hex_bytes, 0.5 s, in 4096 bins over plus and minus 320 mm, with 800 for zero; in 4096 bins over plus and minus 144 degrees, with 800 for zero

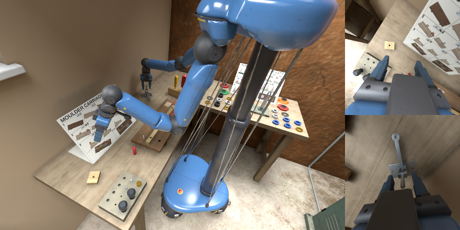R -174 726 1262, 0 100 0, -94 0 -35, 50. L -286 551 526, -37 93 0, 0 0 100, 72. Base. Camera 814, 5 63 78, 100 -8 0

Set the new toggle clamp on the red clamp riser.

7FD8028C78008008007888008008008008008003CF800800800
